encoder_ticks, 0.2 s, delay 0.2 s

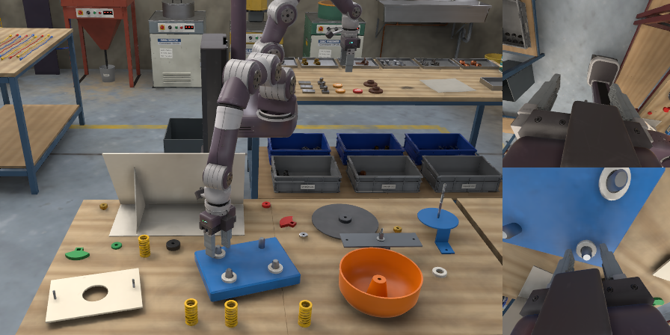R joints 114 60 10 81 -1 28 -69, -131 -606 66, -1 0 -100, -70 -71 0, 51. L joints 18 20 -5 115 0 50 -18, 398 300 334, 0 0 -100, 0 -100 0, 94. Torso joints 839. Base. Camera -109 -1802 914, 5 89 -45, 100 -5 2
3350,2730,2166,2973,2041,2369,1258,51,2257,2273,1996,3359,2047,2612,1839,94,839,0,0,2048

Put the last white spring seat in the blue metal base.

3299,2628,2180,3057,2042,2356,1316,60,2257,2273,1996,3359,2047,2612,1839,94,839,0,0,2048
